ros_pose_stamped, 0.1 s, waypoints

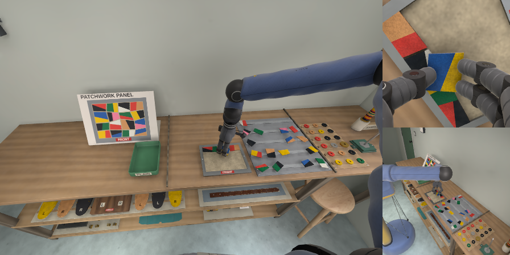R 637 -235 45, 0 -1 -100, -83 56 -1, 26, tips 0 -24 177, 15 23 178, -15 24 178. Base. Head -5 45. Camera 138 -13 725, 71 -5 -71, -8 -100 0
pose: {position: {x: 0.6374, y: -0.2349, z: 0.0453}, orientation: {x: 0.469, y: -0.883, z: 0.006, w: 0.002}}
gripper: {position: 0.0256}
thumb: {thumb_x: 0.0000, thumb_y: -0.0244, thumb_z: 0.1766}
index: {index_x: 0.0152, index_y: 0.0234, index_z: 0.1784}
middle: {middle_x: -0.0152, middle_y: 0.0238, middle_z: 0.1779}
base: {forward: 0.0000, left: 0.0000, turn_left: 0.000}
head: {pan: -0.080, tilt: 0.781}

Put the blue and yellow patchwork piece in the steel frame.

pose: {position: {x: 0.6296, y: -0.1899, z: 0.0429}, orientation: {x: 0.600, y: -0.800, z: 0.006, w: 0.001}}
gripper: {position: 0.0116}
thumb: {thumb_x: 0.0000, thumb_y: -0.0147, thumb_z: 0.1736}
index: {index_x: 0.0152, index_y: 0.0153, index_z: 0.1760}
middle: {middle_x: -0.0152, middle_y: 0.0166, middle_z: 0.1758}
head: {pan: -0.069, tilt: 0.775}
